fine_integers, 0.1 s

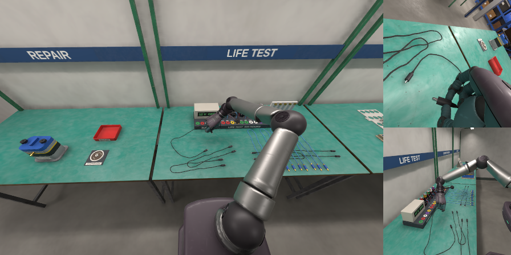R 588 7 123, 14 11 -98, -48 87 2, 1, tips 18 36 106, 19 58 107, 6 45 62, -10 43 56, -22 42 51. Base. Camera 22 150 786, 67 -2 -74, -3 -100 0
58802,691,12267,-7407,28788,1006,106,1825,3556,10586,1900,5806,10712,643,4518,6233,-1016,4307,5584,-2192,4186,5065,0,0,0

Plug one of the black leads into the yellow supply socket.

59820,-502,12500,-4749,28205,1113,54,1898,4098,10340,1971,5317,10474,646,4446,6314,-1029,4334,5571,-2123,4097,5115,-10,-10,0
